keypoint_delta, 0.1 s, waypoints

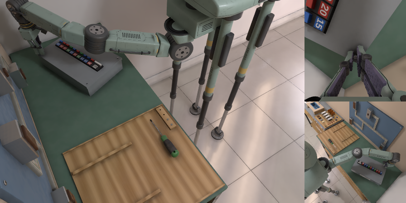R -565 827 941, 0 100 0, -13 0 -99, 7. Base. Camera 923, -1 80 60, 100 1 0

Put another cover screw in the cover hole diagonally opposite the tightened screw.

R501500501501500509499500489 B500500500
